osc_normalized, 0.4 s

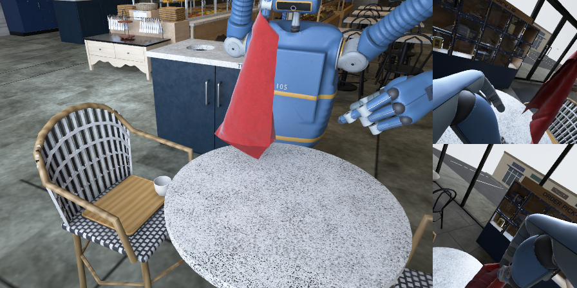R 742 81 1274, 22 8 -97, 91 33 24, 0, tips 26 64 197, 30 89 199, 11 72 101, -19 70 90. L 681 345 1018, -14 -81 -57, -99 17 0, 54, tips 27 -20 198, 27 -130 200, 11 -70 120, -18 -65 107. Camera 1571 354 1345, -79 -39 -48, -45 90 1

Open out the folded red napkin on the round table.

[0.000, 0.000, 0.000, 0.000, 0.000, 0.000, 1.00, 0.000, 0.000, 0.000, 0.000, 0.000, 0.000, 0.000, 0.000, 0.000, 0.000, 0.000, 0.000, 0.000, 0.000, 0.000, 0.000, 0.000, 0.000, 0.30, 0.000, 0.000, 0.000, 0.000, 0.000, 0.000, 0.000, 0.000, 0.000, 0.000, 0.000, 0.000]
